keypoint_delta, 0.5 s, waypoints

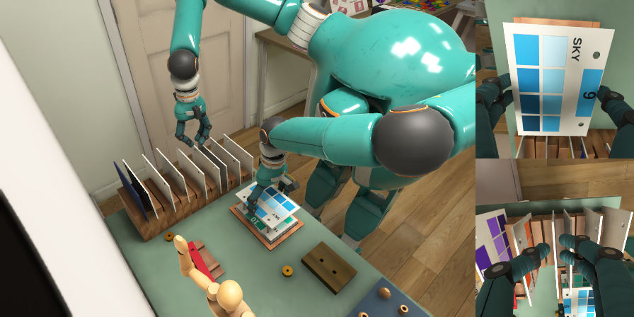R -133 545 666, 1 100 0, 79 -1 62, 11, tips 0 -15 145, 12 13 146, -12 13 147. L 76 633 509, -2 100 -1, -78 -2 -63, 101, tips 0 61 146, 12 -57 147, -12 -57 147. Base. Camera 1472, -1 68 73, 100 1 0

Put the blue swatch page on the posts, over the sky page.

R501518500496501496503501502t500500500i500500500m500500500 L501512500509500510486500491t500495500i500505501m500504500 B500500500
